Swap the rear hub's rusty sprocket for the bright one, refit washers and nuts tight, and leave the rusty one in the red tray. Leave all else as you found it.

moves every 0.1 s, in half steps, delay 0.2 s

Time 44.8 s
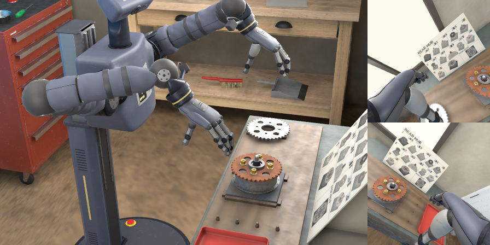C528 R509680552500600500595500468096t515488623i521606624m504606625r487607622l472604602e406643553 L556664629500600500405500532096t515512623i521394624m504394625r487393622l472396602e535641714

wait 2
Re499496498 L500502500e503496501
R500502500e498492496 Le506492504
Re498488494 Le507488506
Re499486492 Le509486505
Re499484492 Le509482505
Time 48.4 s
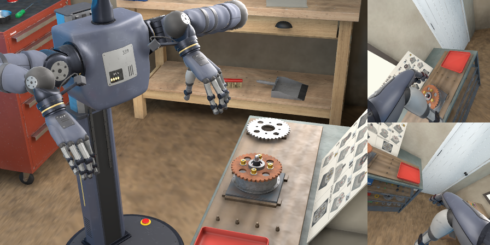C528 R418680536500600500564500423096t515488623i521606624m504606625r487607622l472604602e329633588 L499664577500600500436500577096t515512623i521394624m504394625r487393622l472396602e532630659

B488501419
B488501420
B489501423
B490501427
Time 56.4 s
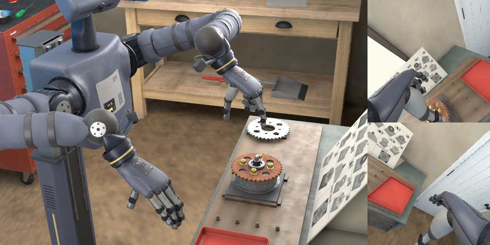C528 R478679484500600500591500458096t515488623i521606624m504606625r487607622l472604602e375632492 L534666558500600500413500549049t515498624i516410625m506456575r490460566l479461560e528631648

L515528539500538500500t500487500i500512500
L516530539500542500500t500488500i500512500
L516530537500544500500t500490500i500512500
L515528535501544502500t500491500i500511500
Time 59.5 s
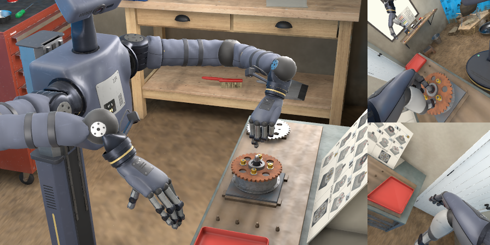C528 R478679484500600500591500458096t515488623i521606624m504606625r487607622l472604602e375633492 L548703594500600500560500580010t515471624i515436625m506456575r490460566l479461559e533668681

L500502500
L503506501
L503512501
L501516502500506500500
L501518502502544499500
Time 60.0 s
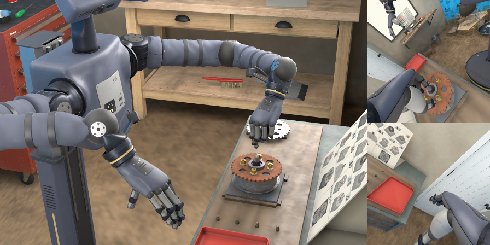C528 R478679484500600500591500458096t515488623i521606624m504606625r487607622l472604602e375633492 L549704594500600500560500580010t515471624i515436625m506456575r490460566l479461559e533669681

L500516500502580499500e508494423
L499516498501572502500
L501516497500544500500
L498520501500520500500
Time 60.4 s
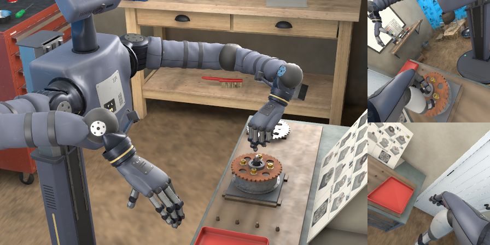C528 R478679484500600500591500458096t515488623i521606624m504606625r487607622l472604602e375632492 L549707594500600500585500552010t515471624i515436625m506456575r490460566l479461559e534669670

L499518503
L502516504
L500510500
hold
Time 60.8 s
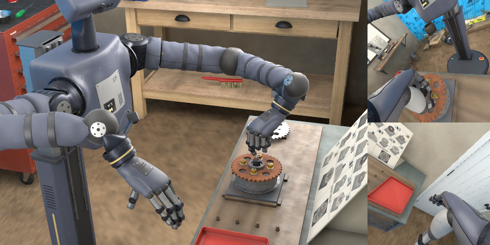C528 R478679485500600500591500458096t515488623i521606624m504606625r487607622l472604602e375633492 L549712594500600500592500540010t515471624i515436625m506456575r490460566l479461559e534670667

hold
L501500502
hold
hold
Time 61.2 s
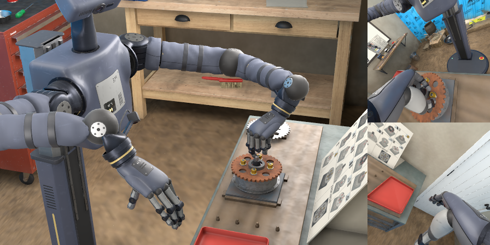C528 R478679484500600500591500458096t515488623i521606624m504606625r487607622l472604602e375633492 L549713594500600500591500540010t515471624i515436625m506456575r490460566l479461559e534671667

hold
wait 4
L500502500t500496500i500504500
L499506498t500495500
Lt500495500i500505500
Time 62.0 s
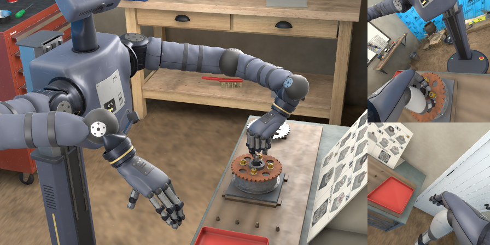C528 R478679484500600500591500458096t515488623i521606624m504606625r487607622l472604602e375633492 L549713594500600500591500540009t515470624i515437625m506456575r490460566l479461559e534671667

L500502500500494500500t500496500i501505500
L500500500500474500500t500496500i500503500
L501500502500450500500t500497499i500503499m500500499r500500499
L501500502500424500500t501492497i501508497m500500497r500500498l500499498e493506575
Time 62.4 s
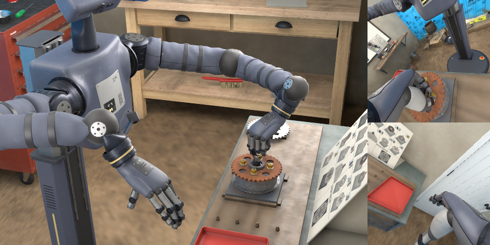C528 R478679484500600500591500458096t515488623i521606624m504606625r487607622l472604602e375633492 L549713594500600500590500544003t515466625i516441626m506456575r490460566l479461559e534672670

L501500502500406500500t502487495i503514494r500500497l501500497
L501500502499400498500m500500497r500500497l501499497
L501500502497400499500t501488496i502515495m500500497r500500497l501499497e483486579
L500500500498404501500m500500497r500500497
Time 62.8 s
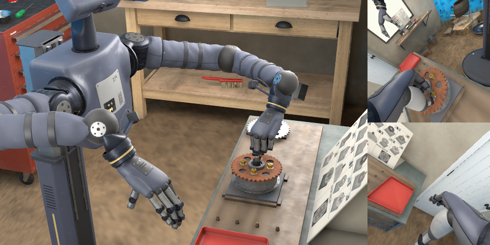C528 R478679484500600500591500458096t515488623i521606624m504606625r487607622l472604602e375632492 L549713594500600501549499587001t515464624i516441625m506456572r490460564l479461557e532672686

L501500502498410501500t502488496i502514495m500500497r500500497l500500498
L501502502500414500500i502513495m500500497r500500497l500500498
R503500501 L501502502500416500500e497504508
L501500502500414500500m500500497r500499497l500499498
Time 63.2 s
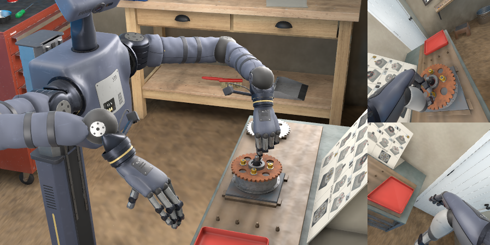C528 R478679484500600500591500458096t515488623i521606624m504606625r487607622l472604602e375632492 L549713594500600500474500597000t515464624i516442625m506456568r490460560l479460554e529669696

L501500502500406500500
L500502500502400499500m500500497l500499498
L500502500501398497500
L500500500499396498500m500499498r500499499l500499499e516508415
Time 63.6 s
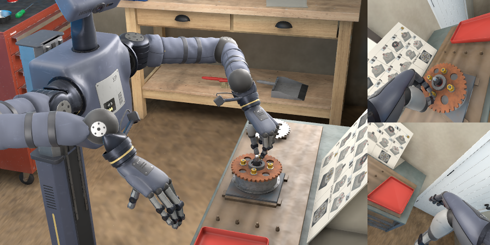C528 R478679484500600500591500458096t515488623i521606624m504606625r487607622l472604602e375632492 L549713594499600500419499558000t516464624i516442625m506456565r490459557l478459552e531671689

L500502500500396500500
R500500500 L499502498503404501500e511482404
L499502498503420501500m500500499r499499499e510454422
L500500500502440499500e506450443
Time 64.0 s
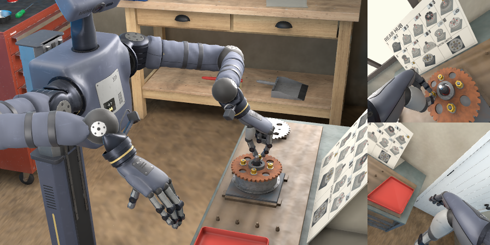C528 R478679484500600500591500458096t515488623i521606624m504606625r487607622l472604602e375632492 L549713594500600499400500495001t516464624i516442625m506455563r490458557l478458551e534671671

L500500500500468500500
hold
L501502502501500502500
hold
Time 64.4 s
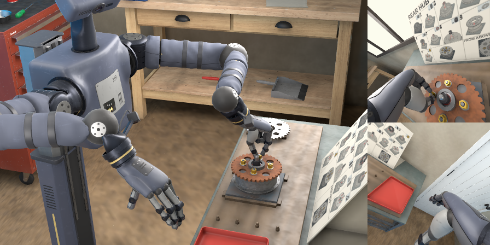C528 R478680484500600500591500458096t515488623i521606624m504606625r487607622l472604602e375632492 L549713594501600499409500460001t515464624i516442625m506455563r490458556l478458551e535665664

L500500500t501492498i502509497
L500498500t500498499i500502499e501484497
R500500500 L500496500500508500500t500501500i500499500e502480504
L500496500500532500500t500502500i500497500e502484530
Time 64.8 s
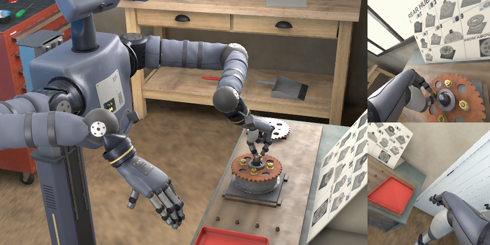C528 R478679484500600500591500458096t515488623i521606624m504606625r487607622l472604602e375632492 L549713594500600500408500460002t515465624i516442625m506455563r490458556l478458551e535664664

L500498500500560500500t500503500i500497500
L501500502500586500500
L501500502500604500500t500503500i499498500m500500502r500502503l500501501e492490599
L501498502498612501500i499498500m500501507r500502506l501502505
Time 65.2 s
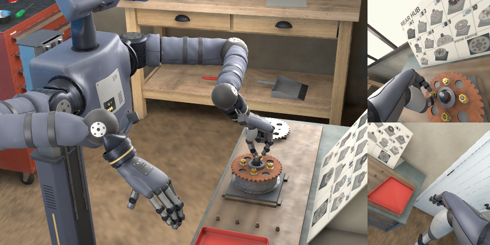C528 R478679484500600500591500458096t515488623i521606624m504606625r487607622l472604602e375632492 L549713593500600500400500491006t515467624i516439625m506455562r490458556l478458551e535661674

L498498501498610501500m500501505l500502504
L498498501498600501500i500499500m500501507l501502506e482490571
L500500500498592501500m500500505r500500502
L502498499498586501500t500501500m500500505r500500502l501501504
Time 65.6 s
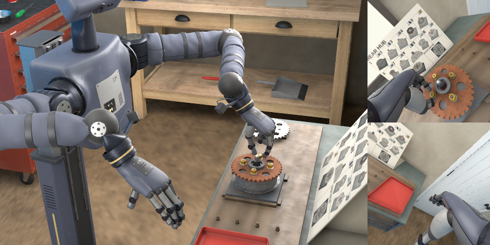C528 R478679484500600500591500458096t515488623i521606624m504606625r487607622l472604602e375633492 L548713594500600501430499572008t515469624i515436625m506456568r490460562l478460556e531659692

L502498499498582501500r500500502
L503498501498578501500m500500502r500500502l500500501
L502498499498578501500r500500502
L499500498498582501500e507538471
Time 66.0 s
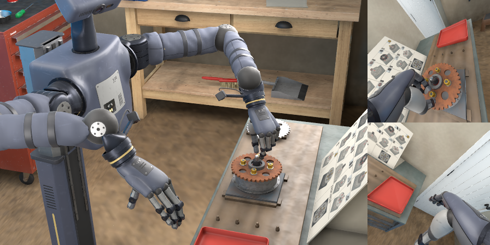C528 R478679484500600500591500458096t515488623i521606624m504606625r487607622l472604602e375633492 L549713594500600501478499598009t515470624i515436625m507456573r490460564l479461559e530660695

L499500498498586501500t500500501e510548452
L500502500500596500500
L500502500500602500500
L500500500500594500500
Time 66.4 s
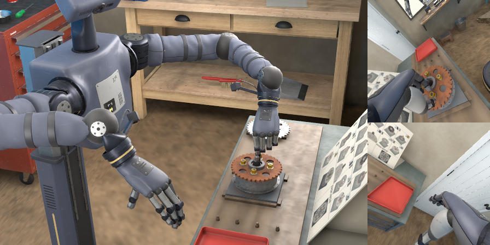C528 R478679484500600500591500458096t515488623i521606624m504606625r487607622l472604602e375632492 L549713594500600500548500587009t515471624i515436625m507456574r490460566l478461559e532668685

L500500500502578499500
L500498500502556499500e505488441
L500498500502534499500
L501498502502516499500e500488485
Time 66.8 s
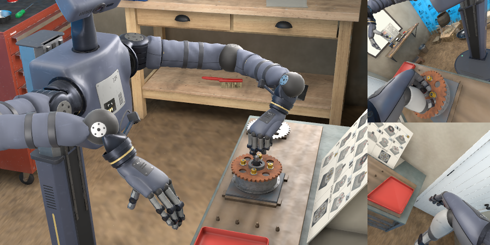C528 R478680484500600500591500458096t515488623i521606624m504606625r487607622l472604602e375633492 L549713594499600499587501550009t515470625i515436625m507456574r490460566l478461559e534668670

L501502502
hold
hold
L499502498t500494500i500504501
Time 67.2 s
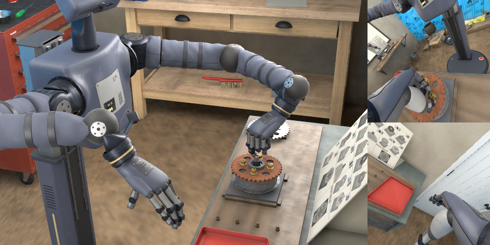C528 R478679484500600500591500458096t515488623i521606624m504606625r487607622l472604602e375632492 L549713594500600500592500540009t515470625i515436625m507456574r490460566l478461559e535667667

L499504498499498498500
L500504500t500494500i500505500
L501502502500494500500t500499499i501507499
L500502500500474500500
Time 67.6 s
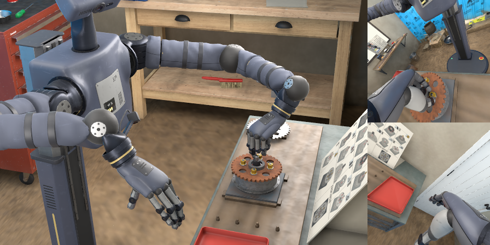C528 R478680484500600500591500458096t515488623i521606624m504606625r487607622l472604602e375632492 L549713593500600500591500540004t515466625i515439626m507456574r490460566l478461559e535667668

L500500500500450500500t501493498i501507498e498500551
L501500502500424500500t502486496i502511496m500500497r500499498l501499498
L501500502500406500500t502482495i502514495r500500497
L501500502498402501500t502484495m500500497r500500497l501499497e485490587
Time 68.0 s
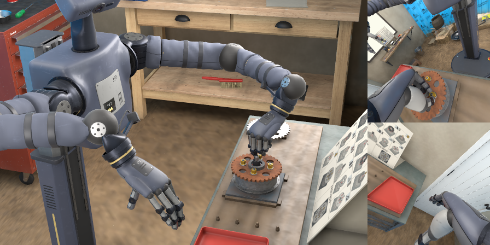C528 R478680484500600500591500458096t515488623i521606624m504606625r487607622l472604602e375632492 L549713593500600501578499563002t515466624i516442626m507456574r490460566l478461559e534668677

L498500501497402499500i502515494m500500497r500500497
L498500501497408499500m500500497r500500497l500500498
L500502500498418501500m500500497l500500498
L500502500500422500500m500500497r500500497l500500498
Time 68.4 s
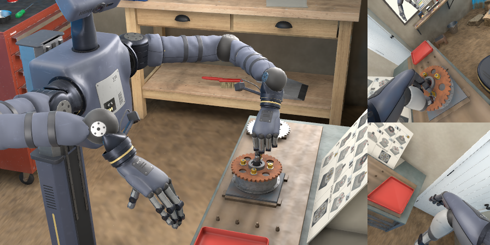C528 R478679484500600500591500458096t515488623i521606624m504606625r487607622l472604602e375632492 L549713594500600501516499599000t514464624i516442626m507456570r490460562l479460556e531664693

L500500500500420500500
L500500500500418500500m500500497r500499497l500499498
L499502498500412500500
L499502498500406500500m500500497r500499498l500499498
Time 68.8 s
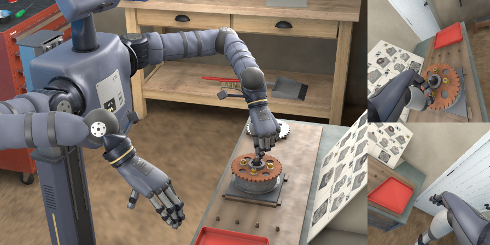C528 R478679484500600500591500458096t515488623i521606624m504606625r487607622l472604602e375632492 L549713594500600500458500591000t514464624i516442626m507456567r490460559l479460554e530662695

L499500498500402500500
L499502498500398500500
L499502498502396499500m500499499r500499499l500499499e516508404
L500500500502398499500
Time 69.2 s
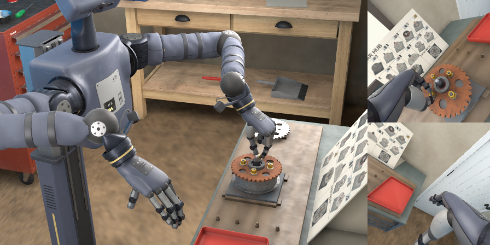C528 R478679484500600500591500458096t515488623i521606624m504606625r487607622l472604602e375632492 L549713594500600499405500533000t514464624i516442625m507456564r490459557l478459552e533664683

L499500498502410499500e506490413
L499502498503428501500e503464425
L500500500503454501500e501468456
hold
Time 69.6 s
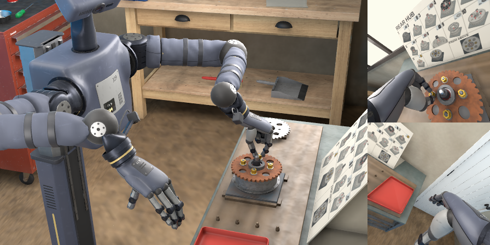C528 R478679484500600500591500458096t515488623i521606624m504606625r487607622l472604602e375633492 L549713593500600499404500473001t514464624i516442625m507455563r490458556l478458551e535661666

Lt505485495r499499500
hold
Lt504487496i502513496r500499500
Lt501494498i501506498e500488496
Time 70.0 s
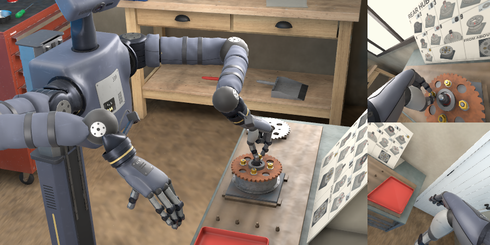C528 R478679484500600500591500458096t515488623i521606624m504606625r487607622l472604602e375632492 L549713594500600500408500460001t515464624i516442625m507455563r490457556l478458551e535660663

L499496498t499500500i500499500r500501500
Re498500501 L500494500500518500500t499502500i500498500r500501500e501472513
L500496500500546500500t499503500i499498500
L501500502500574500500t500504500i500497500
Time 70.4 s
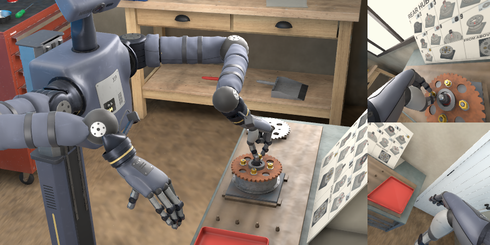C528 R478680484500600500591500458096t515488623i521606624m504606625r487607622l472604602e375632492 L549713593500600500406500465003t514465624i516440626m507455563r490458556l478458551e535656664

L499502503500596500500t500504500m500500502r500501502l500501501
L500500504500608500500i500497500m500500504r500501506l501502505
R501500502 L501498502498612501500t501502500m500501505r500501506l500501503
L501498502498604501500m499501507r500501503l501502505
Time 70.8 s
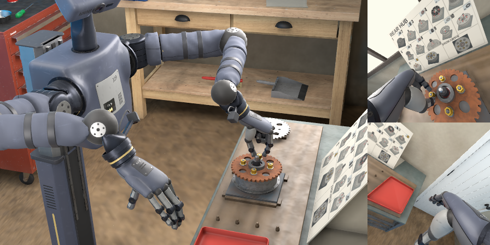C528 R478679484500600500591500458096t515488623i521606624m504606625r487607622l472604602e375632492 L549713594500600501405500531009t514470624i516437626m507455565r490459558l478459552e534655681

L500498500498594501500m499501506r500500502l501501504e483494557
L500500500498588501500m499499504r500500502
L502498499498582501500m500500502r500499503
L502500499498576501500m500500502r500500502l500500502
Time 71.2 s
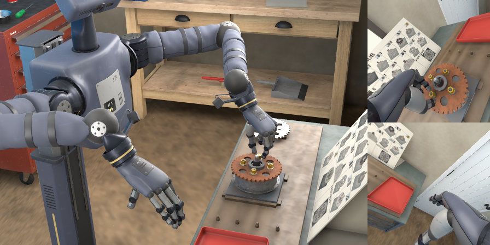C528 R478679485500600500591500458096t515488623i521606624m504606625r487607622l472604602e375632492 L548713594500600501443499582010t515470624i515435626m506456571r490460562l479461557e531655694

L502500499498574501500r500500502
L500500500498576501500e506540482
L499500498500580500500m500500501e508558468
L499502498500586500500
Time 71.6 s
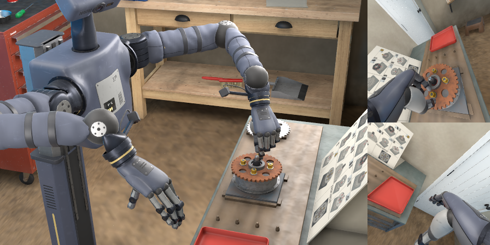C528 R478679485500600500591500458096t515488623i521606624m504606625r487607622l472604602e375632492 L549712594500600500504500600009t515471624i515437626m506456574r490459565l479461560e531659694

L500502500500596500500
L500502500500602500500
L500502500500592500500i499500499
L500500500502572499500
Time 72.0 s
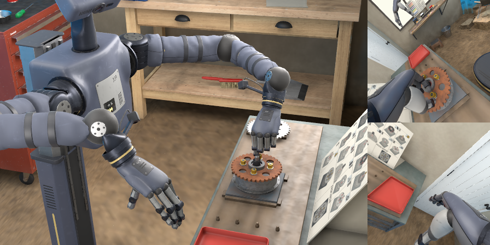C528 R478679484500600500591500458096t515488623i521606624m504606625r487607622l472604602e375632492 L549712594500600500560500580010t515471624i515436626m506456574r490459566l479461560e534667680

L501500502502550499500
L500500500502530499500
L500500500502514499500i500500501
hold
